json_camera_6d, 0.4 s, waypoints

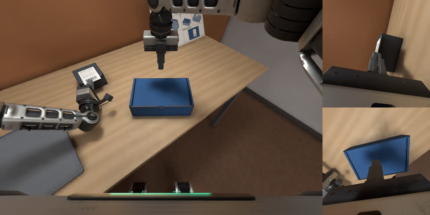R -1 -165 489, 0 58 82, 100 -1 1, 0. L -324 -114 567, -28 -79 55, 0 57 82, 0. Base. Head 0 55. Camera 477, 0 -57 -82
{"right": {"position": [-0.001, -0.165, 0.489], "rotation": [-0.017, -0.816, 0.577, 1.000, -0.014, 0.010], "gripper": 0.000}, "left": {"position": [-0.324, -0.114, 0.567], "rotation": [0.959, -0.231, 0.164, -0.001, 0.575, 0.818], "gripper": 0.000}, "base": [0.000, 0.000, 0.000], "head": [0.001, 0.959]}

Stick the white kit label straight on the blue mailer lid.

{"right": {"position": [-0.001, -0.165, 0.489], "rotation": [-0.016, -0.817, 0.577, 1.000, -0.013, 0.009], "gripper": 0.000}, "left": {"position": [-0.285, -0.088, 0.499], "rotation": [0.973, -0.187, 0.134, -0.001, 0.577, 0.817], "gripper": 0.000}, "base": [0.000, 0.000, 0.000], "head": [0.001, 0.957]}
